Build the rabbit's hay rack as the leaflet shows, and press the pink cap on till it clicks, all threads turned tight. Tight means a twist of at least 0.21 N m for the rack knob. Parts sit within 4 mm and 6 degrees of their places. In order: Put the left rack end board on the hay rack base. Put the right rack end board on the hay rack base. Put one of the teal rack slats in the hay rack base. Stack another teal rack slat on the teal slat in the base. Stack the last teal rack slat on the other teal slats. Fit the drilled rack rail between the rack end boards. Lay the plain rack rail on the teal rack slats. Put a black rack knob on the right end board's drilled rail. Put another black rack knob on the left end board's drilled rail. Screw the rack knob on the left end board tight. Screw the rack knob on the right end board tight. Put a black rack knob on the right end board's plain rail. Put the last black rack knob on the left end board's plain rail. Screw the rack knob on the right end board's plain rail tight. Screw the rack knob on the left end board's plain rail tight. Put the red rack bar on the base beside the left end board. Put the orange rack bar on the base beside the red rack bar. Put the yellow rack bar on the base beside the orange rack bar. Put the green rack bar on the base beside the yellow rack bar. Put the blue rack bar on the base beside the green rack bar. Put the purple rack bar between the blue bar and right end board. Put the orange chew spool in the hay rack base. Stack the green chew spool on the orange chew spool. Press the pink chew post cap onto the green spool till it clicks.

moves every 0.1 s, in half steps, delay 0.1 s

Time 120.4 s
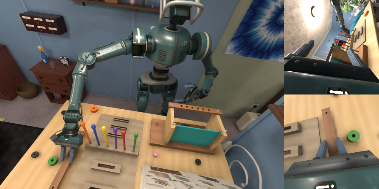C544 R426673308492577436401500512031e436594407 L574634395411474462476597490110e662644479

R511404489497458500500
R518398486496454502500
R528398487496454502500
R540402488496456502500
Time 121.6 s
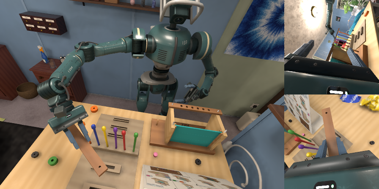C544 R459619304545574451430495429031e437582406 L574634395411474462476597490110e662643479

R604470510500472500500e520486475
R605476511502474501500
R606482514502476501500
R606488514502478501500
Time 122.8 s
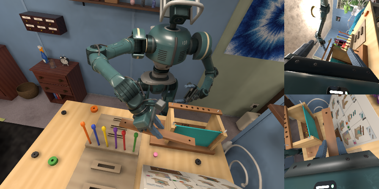C544 R529611314562576481474497404031e456576389 L574634395411474462476597490110e662644479

R605514521503486500500
R604516520503488500500
R602518522501488498500
R600518522501490498500e560500478
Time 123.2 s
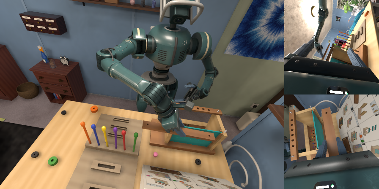C544 R552615319563577489484498401031e469577382 L574634395411474462476597490110e662644479

R600520522502494501500
R596520520502498501500
R589520519501502498500
R570516517
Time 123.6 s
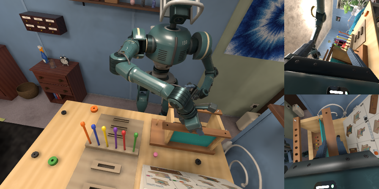C544 R577620324564577493489500401031e483578378 L574634395411474462476597490110e662643479

R544510512500502500500
R523504506
R509502502
hold
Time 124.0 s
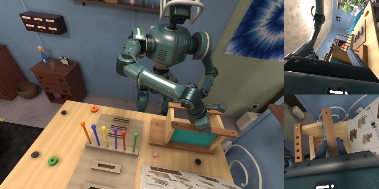C544 R586622327564577492488500401031e491578376 L574634395411474462476597490110e662643479

hold
hold
hold
R501502511
R503504522502500501500
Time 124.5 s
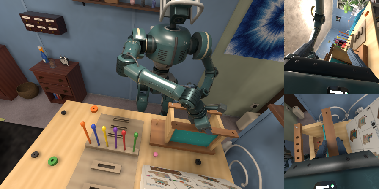C544 R586622327564577492488500401031e491578376 L574634395411474462476597490110e662643479

R504506534503502502500
R506508535502502504500
R503512525502500504500
R501514511
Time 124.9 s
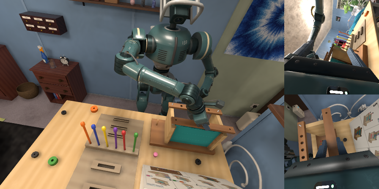C544 R587624334562578493487501401031e489577377 L574634395411474462476597490110e662643479

R500516503500500503500
R500514500500500503500
R500510500
hold
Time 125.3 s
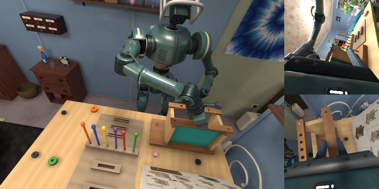C544 R587626335561579493487501401031e489578377 L574634395411474462476597490110e662643479

hold
hold
R498494499500500503500
R498490499
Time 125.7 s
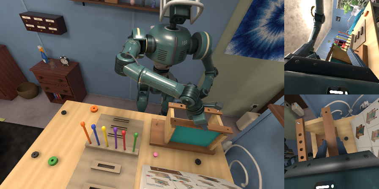C544 R587627335560580494487502401031e489578377 L574634395411474462476597490110e662643479

R497492498
R497498498499502502500
R500500497
hold
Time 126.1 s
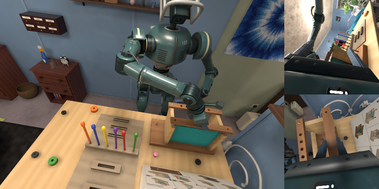C544 R586626334559580493487501401031e490577377 L574634395411474462476597490110e662643479

R503502500
R504502501
R503502502
R500502503
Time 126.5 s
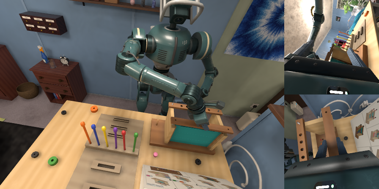C544 R587626335559580493487501401031e490577377 L574634395411474462476597490110e662643479

R496502502
hold
R497500500
R497502500
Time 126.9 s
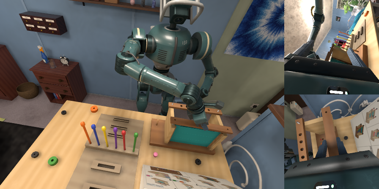C544 R587626335559581493486501401031e490576377 L574634395411474462476597490110e662643479

R498504499
R501504498502500501500
hold
R501500498
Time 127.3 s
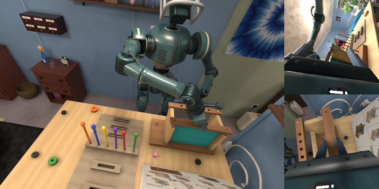C544 R587627335559581494487502401031e490577377 L574634395411474462476597490110e662643479

R501500498499500502500
hold
hold
R498502499
R498506499
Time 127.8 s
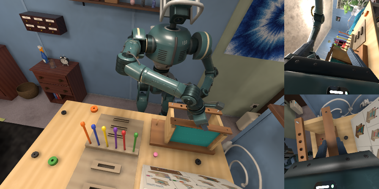C544 R587627335558581494487501401031e491577377 L574634395411474462476597490110e662643479

R500510500
R500510500
R500510500
R500510500
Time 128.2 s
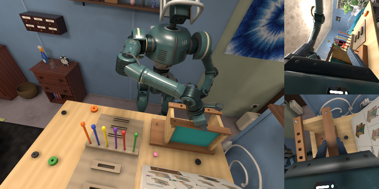C544 R587629335558581493487501401031e491578376 L574634395411474462476597490110e662643479

hold
hold
hold
R500504500500500497500
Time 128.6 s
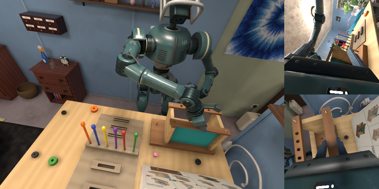C544 R587630335558581493487501401031e491578376 L574634395411474462476597490110e662643479

R500508500499500494500
R500510500499500494500
R500510500499500494500
hold
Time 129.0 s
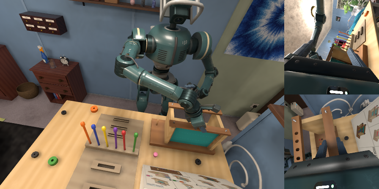C544 R587632335561579493487501401031e489580376 L574634395411474462476597490110e662643479

hold
R500506500
hold
R500506500502500501511
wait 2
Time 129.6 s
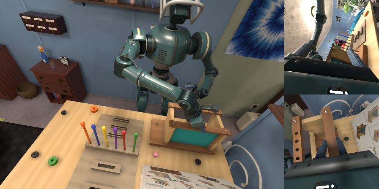C544 R587632335562578493487501401031e488581377 L574634395411474462476597490110e662643479

hold
R500498500
R500486500
R500472500
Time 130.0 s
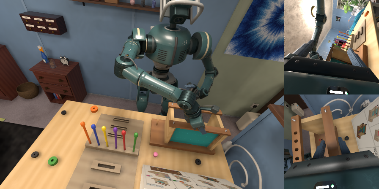C544 R587632335562578493487501401042e489581376 L574634395411474462476597490110e662643479

R498462503e495476503
R494456508e491466505
R482462519e473470509
R467476535
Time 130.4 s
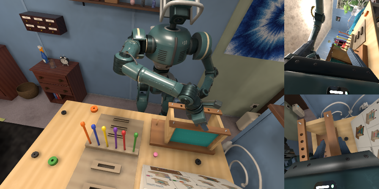C544 R586624335562578493487501401042e487576377 L574634395411474462476597490110e662644479

R453490550
R448502556
R459506546
R475506529
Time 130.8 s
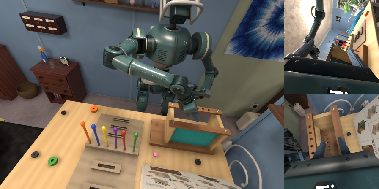C544 R577622345562578493487501401042e475572381 L574634395411474462476597490110e662644479

R489504514
hold
hold
hold
hold
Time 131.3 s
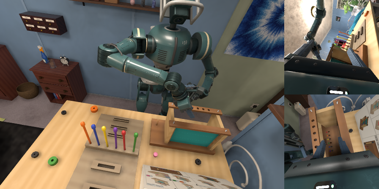C544 R573622349562578493487501401042e471572382 L574634395411474462476597490110e662644479

B498498498
B493493491
B486486481
B479479472
B474473466
